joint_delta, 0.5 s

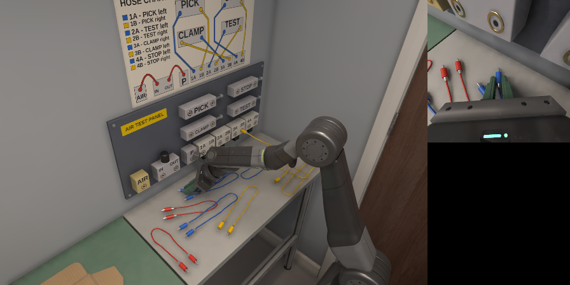R joints -10 35 78 40 32 -57, 687 139 16, 55 45 -71, 63 -78 0, 13. Torso joints 219. Base. Camera 33 640 804, 58 -58 -57, -70 -71 0

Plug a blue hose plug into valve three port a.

R499492496487509516487 B500500500
